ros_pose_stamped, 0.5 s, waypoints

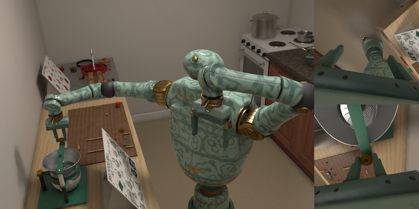R 431 -628 228, 0 0 -100, 80 -60 0, 29. L 356 233 545, 7 0 -100, 0 -100 0, 110. Base. Camera 1124 762 1168, -63 -62 -47, -68 73 -6
right_pose: {position: {x: 0.4307, y: -0.6282, z: 0.2276}, orientation: {x: -0.893, y: -0.450, z: 0.003, w: 0.000}}
right_gripper: {position: 0.0287}
left_pose: {position: {x: 0.3556, y: 0.2327, z: 0.5448}, orientation: {x: 0.999, y: 0.002, z: 0.034, w: 0.001}}
left_gripper: {position: 0.1100}
base: {forward: 0.0000, left: 0.0000, turn_left: 0.000}

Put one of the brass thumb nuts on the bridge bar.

right_pose: {position: {x: 0.4310, y: -0.6283, z: 0.2200}, orientation: {x: -0.967, y: -0.253, z: 0.000, w: -0.002}}
right_gripper: {position: 0.0189}
left_pose: {position: {x: 0.3557, y: 0.2325, z: 0.5448}, orientation: {x: 0.999, y: 0.002, z: 0.034, w: 0.001}}
